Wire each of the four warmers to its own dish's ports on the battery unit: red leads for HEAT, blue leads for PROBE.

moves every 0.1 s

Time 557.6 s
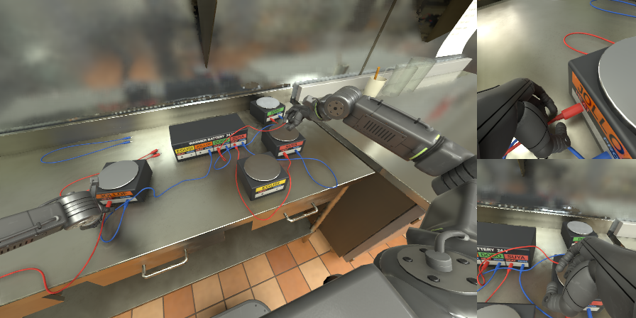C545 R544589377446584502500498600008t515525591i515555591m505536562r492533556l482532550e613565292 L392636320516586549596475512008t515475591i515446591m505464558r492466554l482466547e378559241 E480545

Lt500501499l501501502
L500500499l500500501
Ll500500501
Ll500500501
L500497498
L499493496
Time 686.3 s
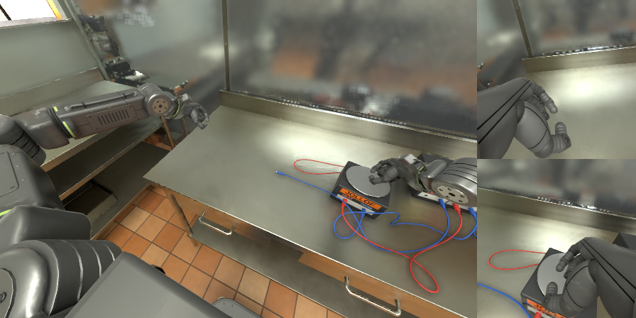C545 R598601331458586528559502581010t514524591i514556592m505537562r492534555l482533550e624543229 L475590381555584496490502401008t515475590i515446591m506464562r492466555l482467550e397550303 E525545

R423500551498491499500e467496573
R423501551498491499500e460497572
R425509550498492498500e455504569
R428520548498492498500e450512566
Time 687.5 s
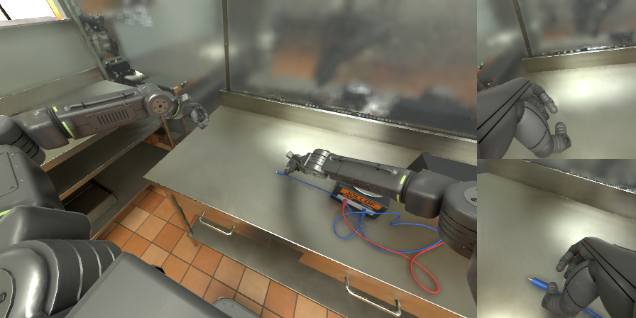C545 R551631363457589515543506590010t514524591i514556592m505537562r492534555l482533550e592561273 L475590381555584496490502401008t515475590i515446591m506464562r492466555l482467550e397550303 E525545

hold
hold
hold
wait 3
R502499498
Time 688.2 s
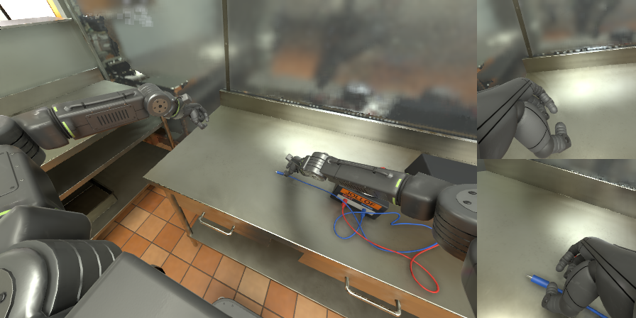C545 R551634363457589515543506590010t514524591i514556592m505537562r492534555l482533550e592563274 L475590381555584496490502401008t515475590i515446591m506464562r492466555l482467550e397550303 E525545

R502498498
hold
hold
hold
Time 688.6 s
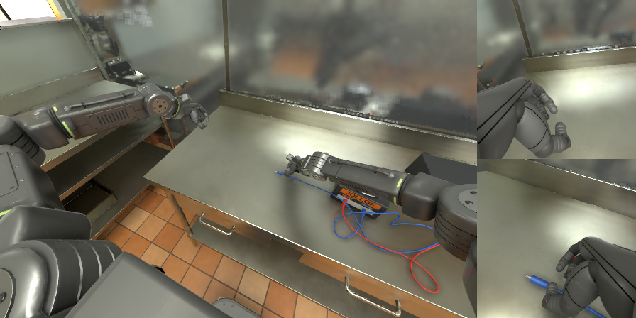C545 R552634363457589515543506590010t514524591i514556592m505537562r492534555l482533550e592563273 L475590381555584496490502401008t515475590i515446591m506464562r492466555l482467550e397550303 E525545

R496505500
R491510502
R490517503
R491519503
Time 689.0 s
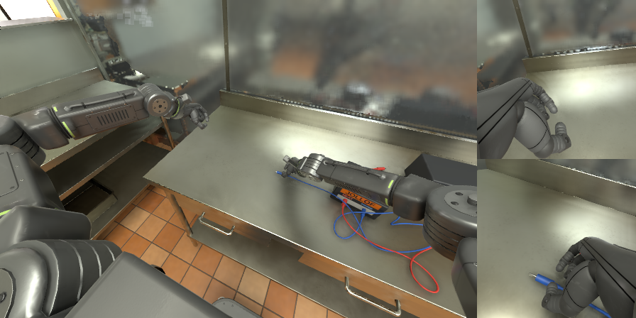C545 R550637364457589515543506590010t514524591i514556592m505537562r492534555l482533550e590565275 L475590381555584496490502401008t515475590i515446591m506464562r492466555l482467550e397550303 E525545

R495519501
R497516499
hold
R500505498
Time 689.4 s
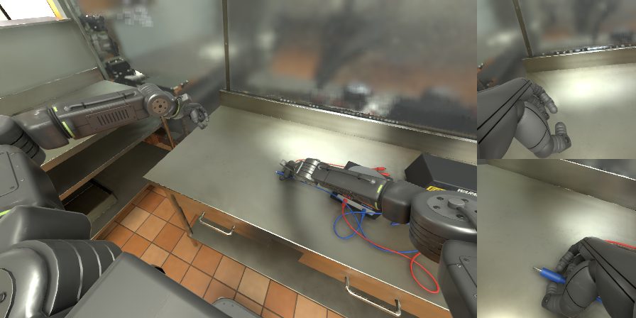C545 R548642365457589515543506590010t514524591i514556591m505537562r492534555l482533550e587569275 L475590381555584496490502401008t515475590i515446591m506464562r492466555l482467550e397550303 E525545

hold
hold
hold
R500500498t500504500i500496501
hold
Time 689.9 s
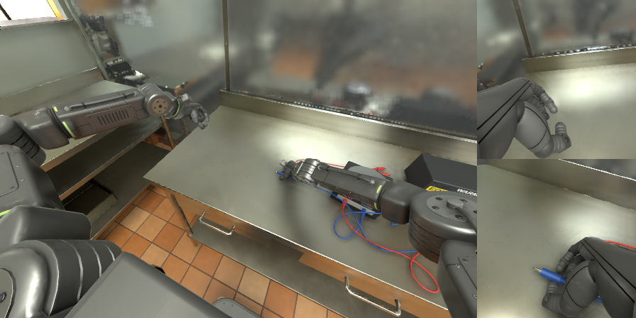C545 R548642365457589516543505590007t514525591i515554591m505537562r492534555l482533550e587569275 L475590381555584496490502401008t515475590i515446591m506464562r492466555l482467550e398550303 E525545

Rt500504500i500496501
R500499498i501495500
R500497498i501495500
R500493498t500501500i501495500
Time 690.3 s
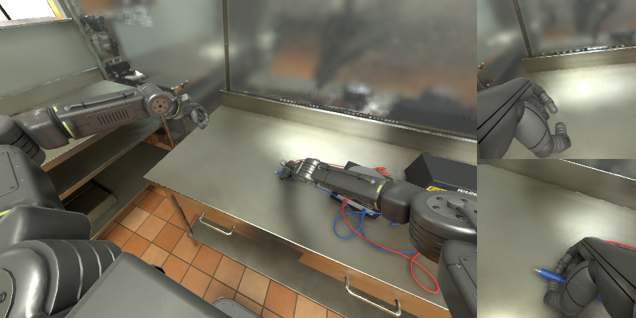C545 R548642365457589515543505590002t515528591i515549592m505537562r492534555l482533550e587569275 L475590381555584496490502401008t515475590i515446591m506464562r492466555l482467550e398550303 E525545

R500486498t500499499i500499499e502489501
R500480498t500503497i500497497m500500499r500500499l501500499e503484501
R501473498t501507496i501494496m500500497r500500497l501500498
R501470498t501508496i501493496
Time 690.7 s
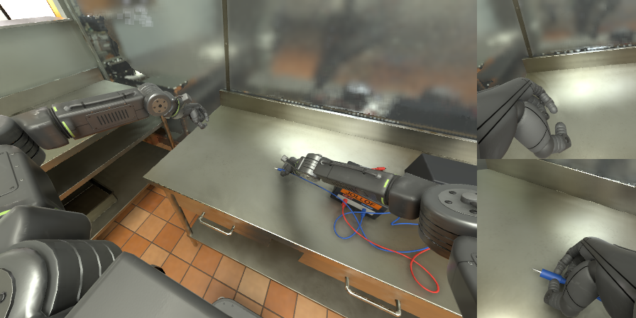C545 R548636365457589516544505590001t514529590i516547591m505537560r492534554l482533549e589565275 L475589381555584496490502401008t515475590i515446591m506464562r492466555l482467550e397550303 E525545

R500475498t501508497i501493497m500500497l500500498
Ri501493497m500500497r500500498l500500498
Rr500500498
Ri501492497m500500497r500500498l501500498
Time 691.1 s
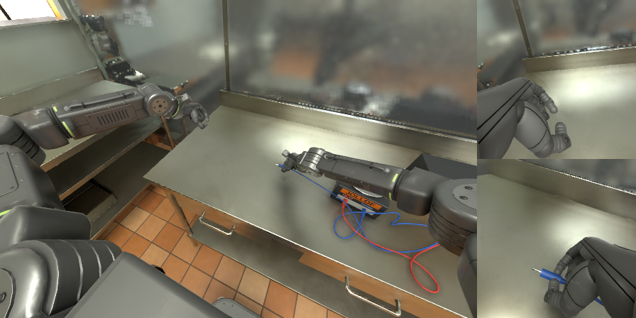C545 R548631365457589515543505590000t515529590i516547591m506537557r492534552l482533547e590561275 L475589381555584496490502401008t515475590i515446591m506464562r492466555l482467550e397550303 E525545

Rr500500498
R501499498
Rt501508496m500500498r500500498l500500498 E499500
E484500
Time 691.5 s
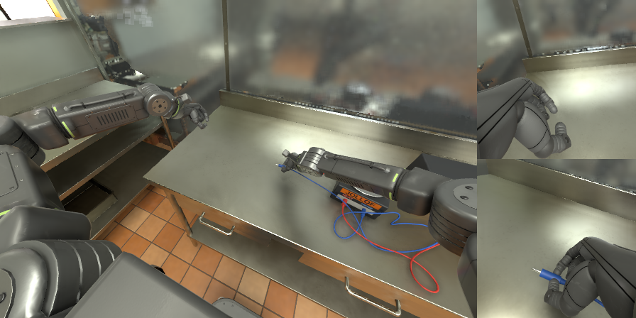C545 R548631365457589515543506590000t515529590i515547592m506537554r492534549l483533545e590561275 L475590381555584497490502400008t515475590i515446591m506464562r492466555l482467550e397550303 E525545

E456500
Rm500501499r500501499l500501499 E422500
E398500
E391500
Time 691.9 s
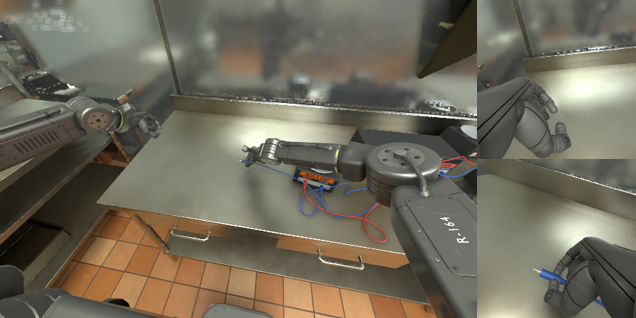C545 R502631372454589501513506599001t515529590i515547592m506538553r492534548l482534543e571561300 L428590365553584514522502403008t515475590i515446591m506464562r492466555l482467550e379550266 E506545

E404500
Ri502492495r499501499l500501499 E435500
hold
hold
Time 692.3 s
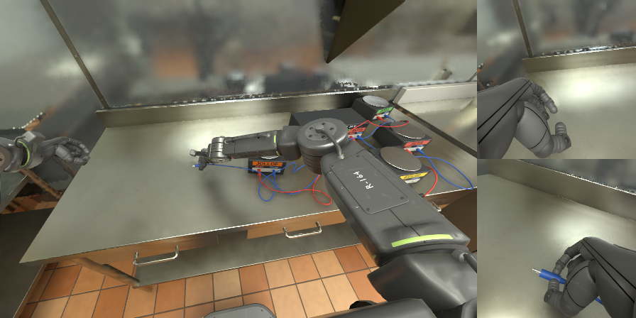C545 R463631367456589488485506599001t515529590i517546592m506538553r491535547l482535543e548561317 L393590339547584528548502412008t515475590i515446591m506464562r492466555l482467550e373550231 E490545

hold
hold
hold
hold
R505482499
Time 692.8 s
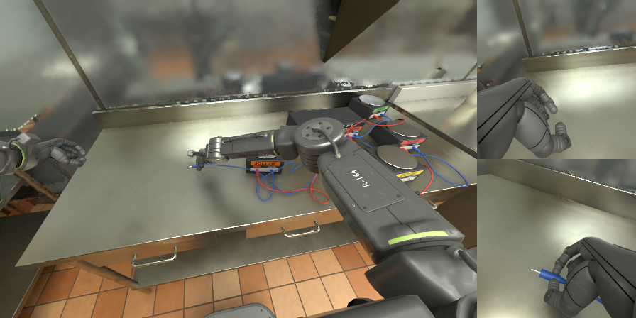C545 R461631367456589488484506599001t515529590i517546592m506538553r491535547l482535543e547561317 L392590338547584528549502413008t515475590i515446591m506464562r492466555l482467550e373550230 E490545

R510464499
R521444501e525463502 Le500500501
R532434503500501500500e534457500
R546432507500504500500e543454496
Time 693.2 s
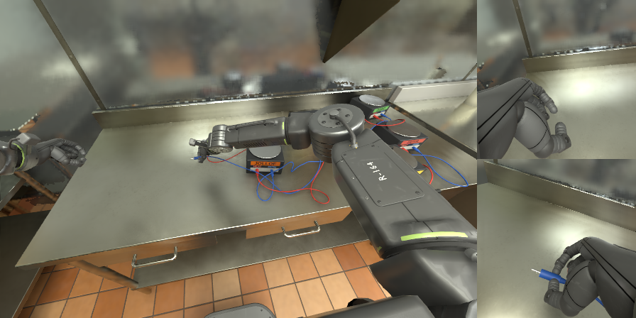C545 R466617367456589489485505599001t515529590i517546592m506538553r491535547l482535543e554552317 L392590338547584528549502413008t515475590i515446591m506464562r492466555l482467550e373550230 E490545

R557435511499507500500
R566442514499510500500
R571448516499512500500t502508496r500501500
R575455517498515499500e551477482
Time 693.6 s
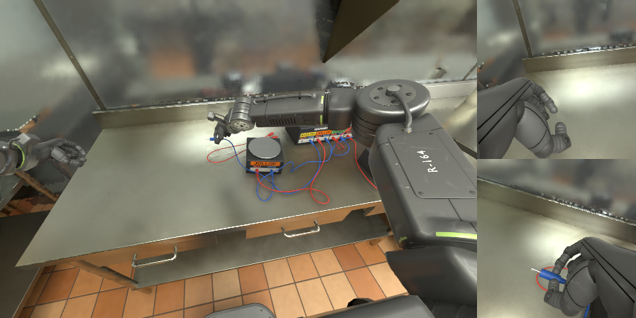C545 R485598372455589493494505600001t515529590i517546592m506538553r491535547l482535543e571541314 L392590338547584528549502413008t515475590i515446591m506464562r492466555l482467550e373550230 E490545

R579461517498516499500e548480480
R582469518498518500500e546486479
R584476518498519500500e545493478
R586484518498520500500e541496478
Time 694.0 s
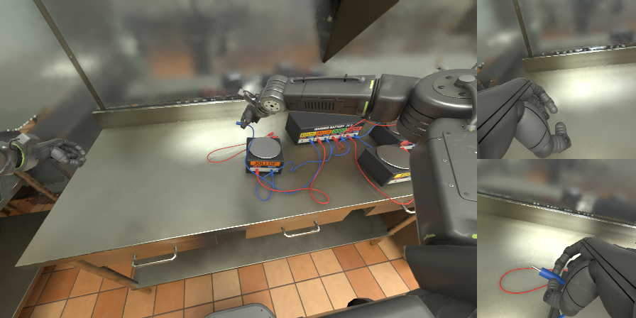C545 R506588377454589499510507599001t515529590i517546592m506538553r491536547l482535542e586535307 L392590338547584528549502413008t515475590i515446591m506464562r492466555l482467550e373550230 E490545

R587489519498521499500
R587493519498522499500
R587494518498522499500
R587495517498523499500e526504482
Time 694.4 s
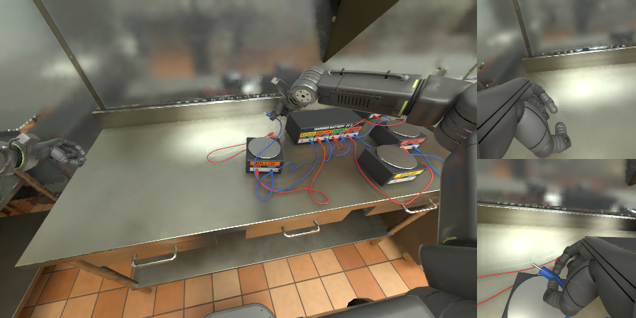C545 R533585383455589507532509594001t516529590i517546592m506538553r491536547l482535542e598536300 L392589338547584528549502413008t515475590i515446591m506464562r492466555l482467550e373550230 E490545

R587496515498523500500e523504483
R588497513498524500500e520504484
R588498508498524499500e519504484
R588499501498524499500e521506481
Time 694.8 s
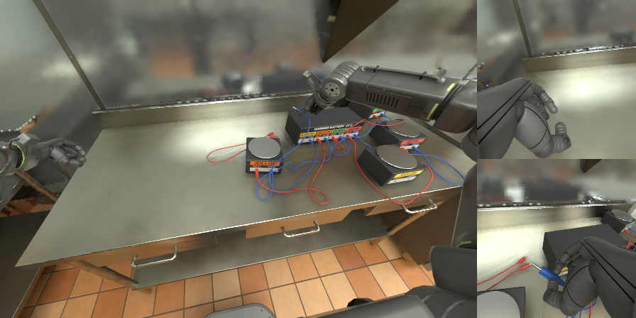C545 R564583389458589517557511581001t516529590i517546592m506538553r491536547l482535542e605537295 L392589338547584528549502413008t515475590i515446591m506464562r492466555l482467550e373550230 E490545

R587501493498524499500e523508478
R585504483498523499500e526510473
R583507474498523499500e527511470
R581510466498523499500e529515464
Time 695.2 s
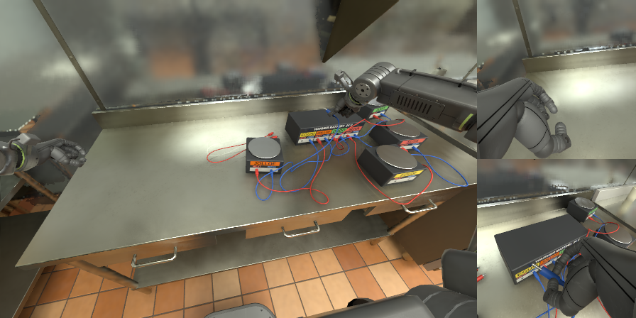C545 R591584386464590525576513564001t516529590i517546592m506538553r491536547l482535542e613540286 L392590338547584528549502413008t515475590i515446591m506464562r492466555l482467550e373550230 E490545

R578513461498523499500e528517462
R576515458499522500500e527520459
R575517456499521500500
R575519455498520499500
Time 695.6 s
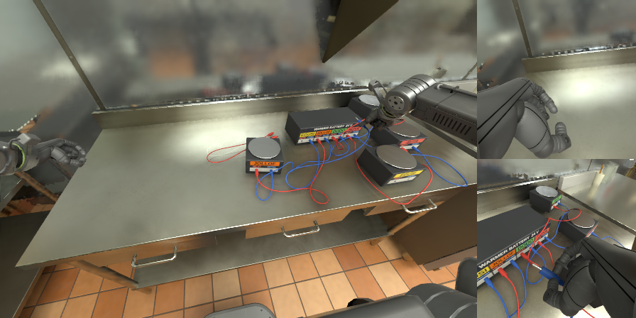C545 R612588375470590531588513546001t516529590i517546592m506538553r491536547l482535542e622546273 L392590338547584528549502413008t515475590i515446591m506464562r492466555l482467550e373550230 E490545

R574520455498519499500
R574521455498518499500
R574521455498517499500t502508497
R574522455498515500500
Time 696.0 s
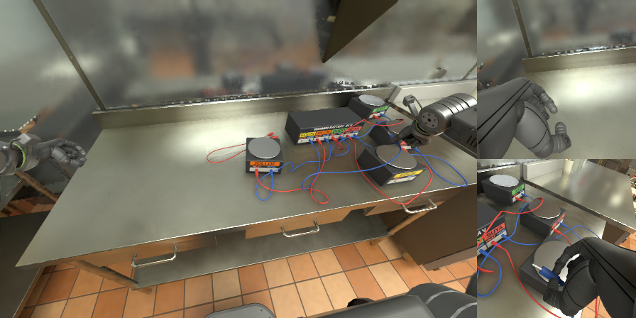C545 R636595362477591535595514527001t516529590i517546592m506538553r491536547l482535542e627554261 L392590338547584528549502413008t515475590i515446591m506464562r492466555l482467550e372550230 E490545

R573524454499513500500
R572528454499510500500e504521470
R568534456e503520475
R555547464e502511485
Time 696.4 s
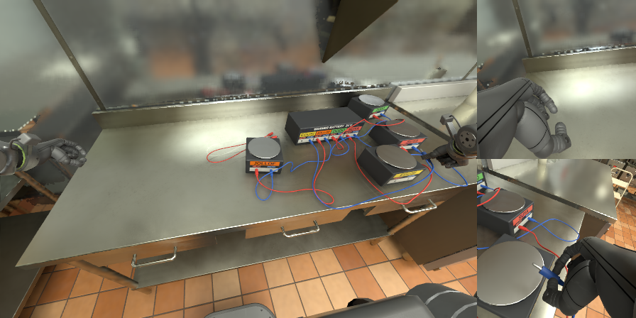C545 R662604346481591537598515514001t516529590i517546592m506538553r491536547l482535542e629560252 L392589338547584528549502413008t515475590i515446591m506464562r492466555l482467550e372550231 E490545

R540560473e501500496
R524566483e500492509
R512566491e498490519
R504557496e496493525
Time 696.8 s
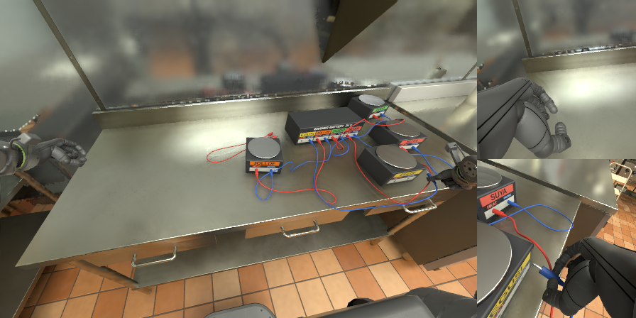C545 R672623339482591537598515513001t517529590i517546592m506538553r491536547l482535542e629559253 L392589339547584528549502413008t515475590i515446591m506464562r492466555l482467550e372550231 E490545

R500545498
R499528499t499509496i500491495
R499514498
hold
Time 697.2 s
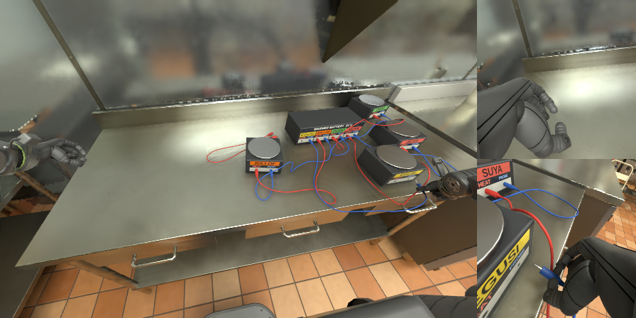C545 R673635339482591537598514513001t516529590i516546592m506538553r491536547l482535542e628559258 L392590338547584528549502413008t515475590i515446591m506464562r492466555l482467550e372550230 E490545

hold
hold
hold
hold
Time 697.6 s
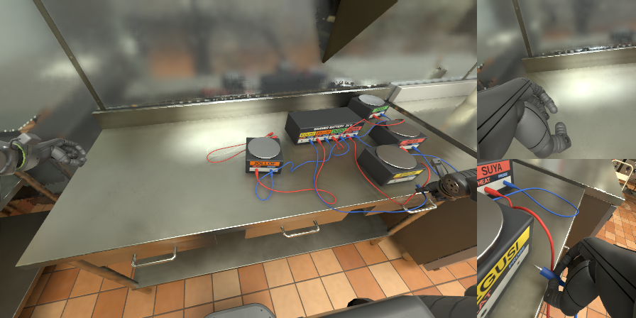C545 R672636339482591537598514513001t515529590i516546592m506538553r491536547l482535542e628559258 L392590338547584528549502413008t515475590i515446591m506464562r492466555l482467550e372550230 E490545

hold
R498499500
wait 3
R499500499
hold
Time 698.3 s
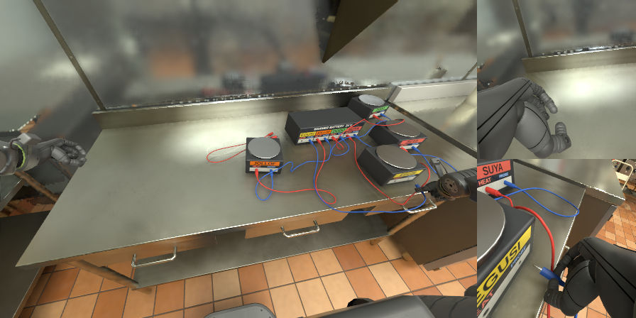C545 R672636339482591537598514512001t515529590i516546592m506538553r491536547l482535542e628559259 L392590338547584528549502413008t515475590i515446591m506464562r492466555l482467550e372550230 E490545

hold
R499499501497499499500
R499499504493497498500
R499499506490495498500
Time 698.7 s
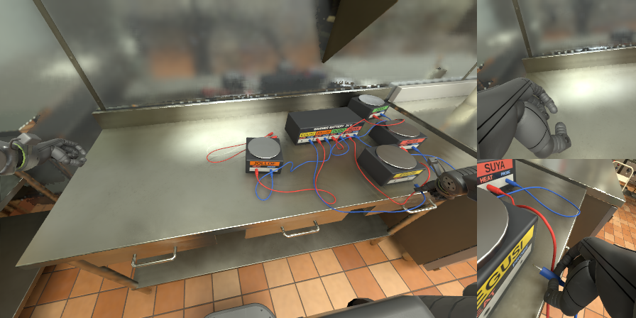C545 R672636340482593533598514514001t515529590i516546592m506538553r491536547l482535542e627559260 L392589339547584528549502413008t515475590i515446591m506464562r492466555l482467550e372550231 E490545

R499499507489494498500
R499499507489494498500e492502521
R499499506489495498500e492503519
R499499505492496498500
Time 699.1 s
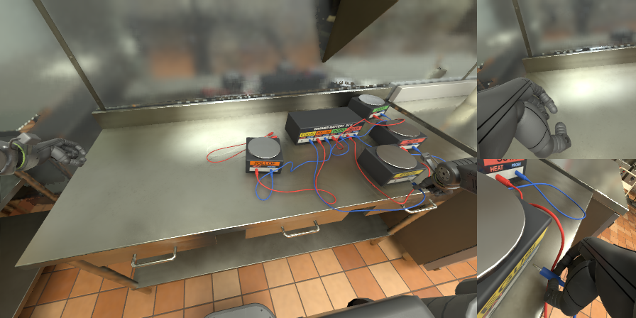C545 R672636342483596520597514518001t515529590i516546592m506538553r491536547l482535542e625558266 L392589338547584528549502413008t515475590i515446591m506464562r492466555l482467550e372550230 E490545

hold
R500499500
hold
hold
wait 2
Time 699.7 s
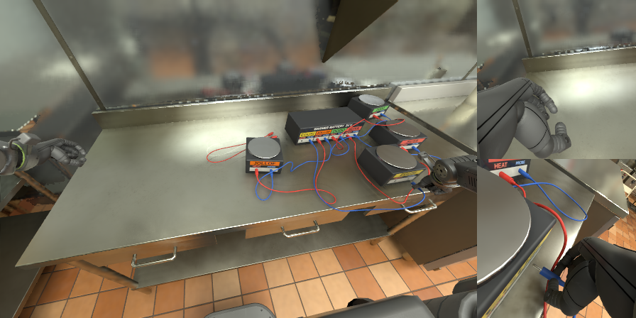C545 R672636342483597517597513519001t515529590i516546592m506538553r491536547l482535542e624559268 L392589338547584528549502413008t515475590i515446591m506464562r492466555l482467550e372550230 E490545

R500499500t501511495i502489494
R500500502t501512494i503488493
R499500503
R499499503t501513493
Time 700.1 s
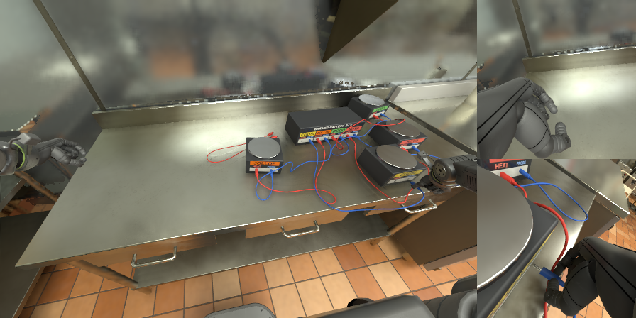C545 R672636343483597517597513519001t515529591i515546592m506538553r491536547l482535542e624559269 L392589338547584528549502413008t515475590i515446591m506464562r492466555l482467550e372550230 E490545

R499499503i503488492
R499499504
hold
R499499502
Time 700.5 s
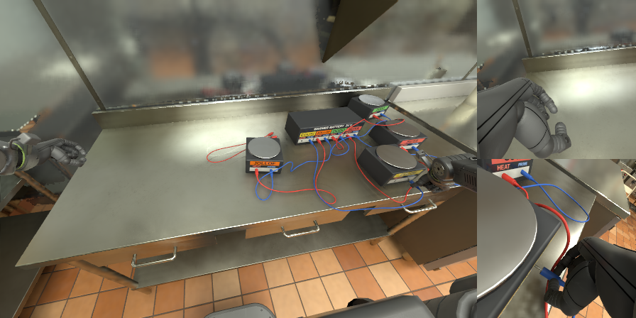C545 R672636344483597517597513519000t515529590i515546592m506538553r491536547l482535542e624559271 L392589338547584528549502413008t515475590i515446591m506464562r492466555l482467550e372550231 E490545

hold
hold
R499498501498501500500t502515491i503485490
R498498503497502499500t503521486i505480484
R498498504t503522485
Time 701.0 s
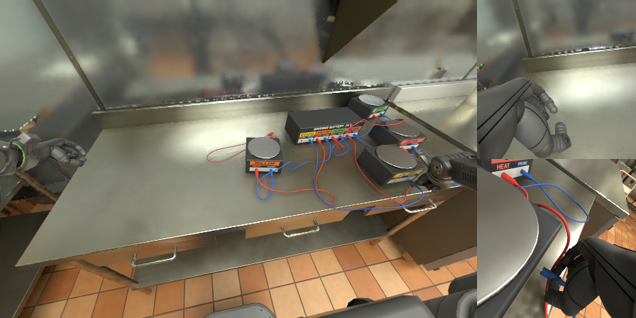C545 R672636345484597516597513518000t514529590i516546592m506538553r491536547l482535542e623559272 L392589339547584528549502413008t515475590i515446591m506464562r492466555l482467550e372550231 E490545

R497499505498501500500i505479483
R497499505
R497499506
hold
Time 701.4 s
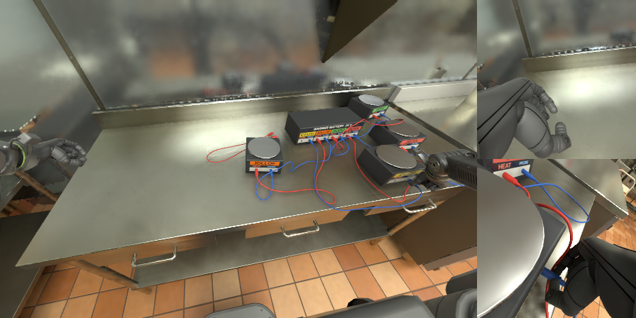C545 R671636346484598515598514517000t514530590i515546592m506538553r491536547l482535542e622560274 L392589339547584528549502413008t515475590i515446591m506464562r492466555l482467550e372550231 E490545

hold
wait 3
R499499500t504522485
R500499499t504518489i504482487m500500501r500500501l500499501
Rt502508495i502493494m500499504l501498502
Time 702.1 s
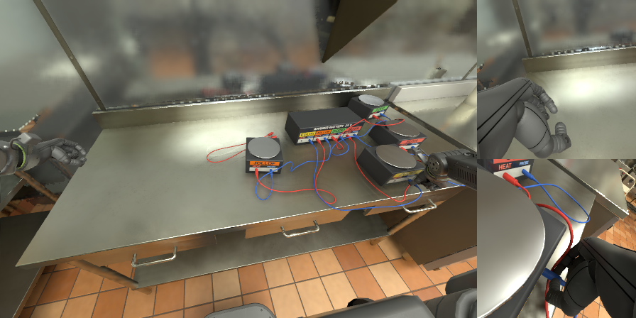C545 R671636346484598515598514517000t514530590i515546592m506538553r491536547l482535543e622560274 L392589339547584528549502413008t515475590i515446591m506464562r492466555l482467550e372550231 E490545

R500499498t501499500i500504499m500498507r500497505l501498506
R500499495t501497500i499506499m500499507r500498507l500499506
R500499491501500500500i499506500m500500505
R500500489505501501500t501497500i499504500
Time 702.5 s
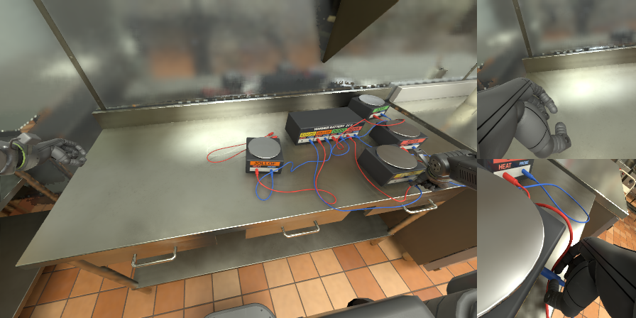C545 R671636345484598515598514517004t515527590i515552591m506536561r492534554l482533549e623559272 L392590338547584528549502413008t515475590i515446591m506464562r492466555l482467550e372550230 E490545

R500500489509502501500t500499500i499501500l500500501
R499500491513502502500i500499500r500500501
R499500492514502503500
R499500495511501502500
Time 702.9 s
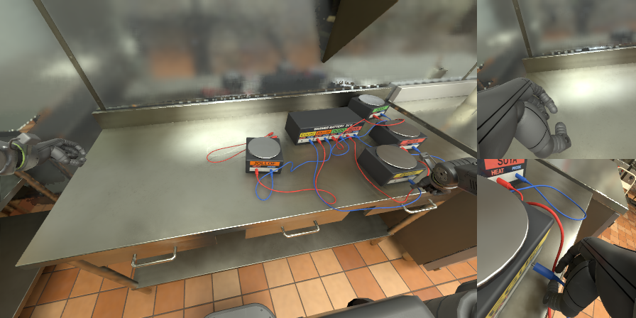C545 R671636343483595526598513517006t515526590i515552591m506537562r492534555l482533550e625559266 L392589338547584528549502413008t515475590i515446591m506464562r492466555l482467550e372550230 E490545

Rl501500500
R499499498
hold
hold
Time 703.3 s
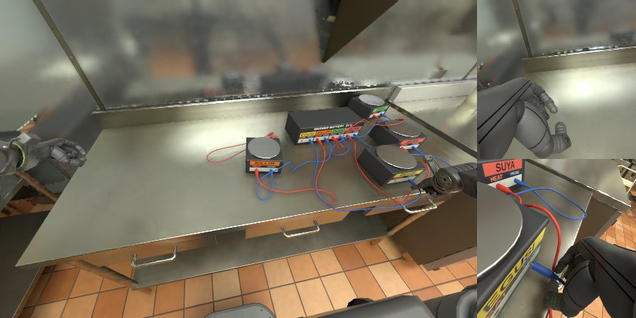C545 R671636342482593531598513517005t515526590i515552591m506537562r492534555l482533550e626559263 L392589338547584528549502413008t515475590i515446591m506464562r492466555l482467550e372550230 E490545

hold
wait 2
R499501499t500505500i500495500
hold
R500501499i500495500
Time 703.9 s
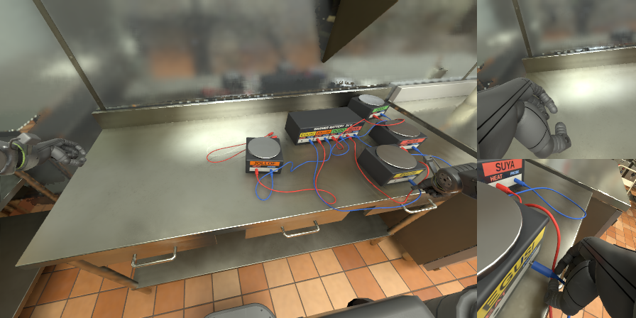C545 R671636342482593531598513517000t515530590i515549592m506537562r492534555l482533550e626559263 L392589338547584528549502413008t515475590i515446591m506464562r492466555l482467550e372550230 E490545

Rt500503500i501495500
R500500499t500498500i501495500
Ri500498500
Rt501504498i501495497r500500499
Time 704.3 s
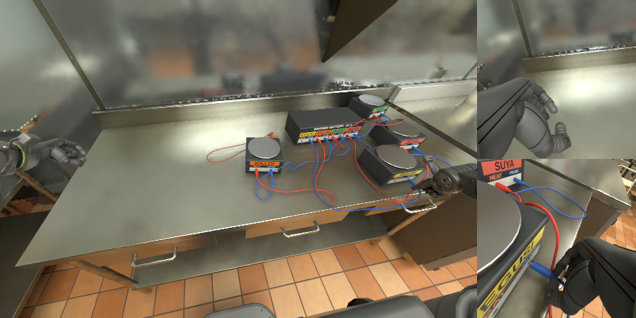C545 R671637342482593531598513517000t515530591i516546593m506537562r492534555l482533550e626559263 L392589338547584528549502413008t515475590i515446591m506464562r492466555l482467550e372550231 E490545

R499499500t501509496i502492495m500500498r500500497l500500498
R498499503t501512494i502490493m500500497
R498498506
R497498510m500500497r500500498l501500498
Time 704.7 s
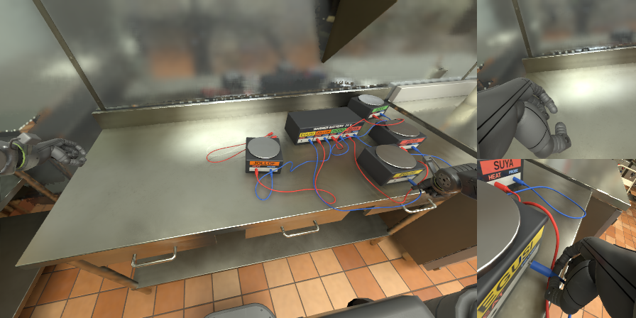C545 R671637343482593531598513517000t515532589i517545592m506537559r492534553l482533548e626559264 L392589339547584528549502413008t515475590i515446591m506464562r492466555l482467550e372550231 E490545

R496498512t501509496r500500498
R496499510500500500500m500500497r500500498l501500498
Rr500500498l500500498
R497498503m500500497r500500498
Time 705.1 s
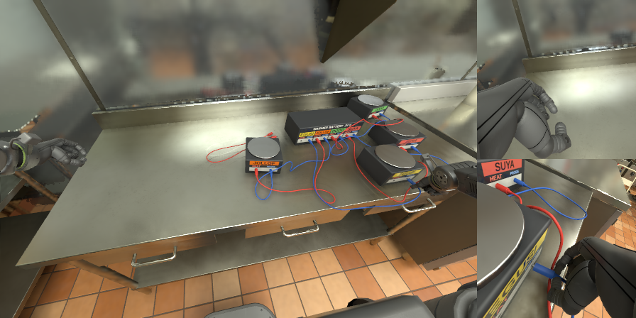C545 R671637345482593531598513516000t512532589i516546592m506537556r492534551l483533546e625559267 L392589339547584528549502413008t515475590i515446591m506464562r492466555l482467550e372550232 E490545

R498498499
R498498498m500500498r500501498l500501498
hold
hold
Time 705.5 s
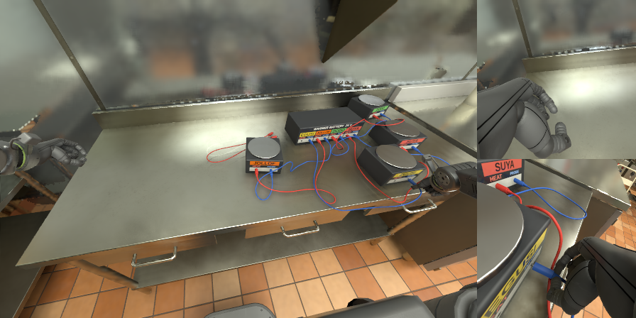C545 R671637343482593531598514516000t513532589i516546592m506537554r492534548l482534544e626559265 L392589339547584528549502413008t515475590i515446591m506464562r492466555l482467550e372550231 E490545

Rm500501499r500501499l500501499
hold
hold
R497499506
R496499510r499501499
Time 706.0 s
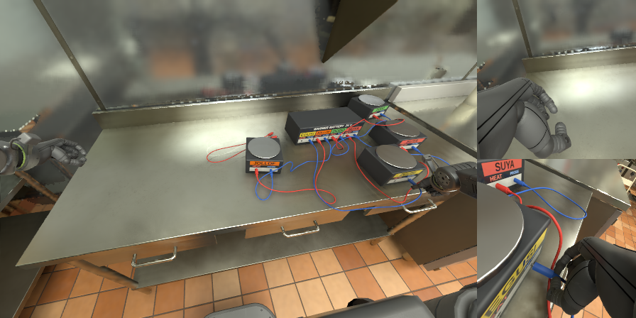C545 R671637344482593531598514516000t513532589i516546592m506538553r492535547l482535543e626559265 L392589339547584528549502413008t515475590i515446591m506464562r492466555l482467550e372550231 E490545

R496499510
R496499509
hold
hold
hold
